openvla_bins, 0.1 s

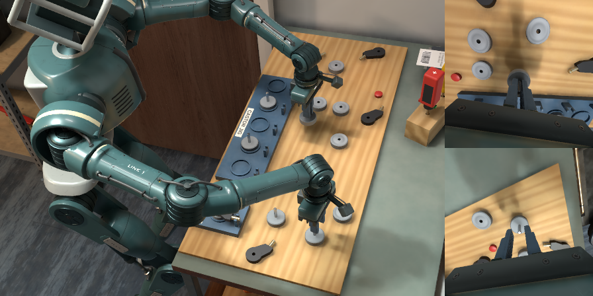R 236 187 1529, 13 65 75, -51 69 -51, 24. L 247 -105 1782, 13 64 76, -51 70 -50, 7. Base. Camera 1390, -12 -65 -75

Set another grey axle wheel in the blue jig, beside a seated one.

128 128 128 128 128 128 55 120 112 138 128 128 128 0 128 128 128
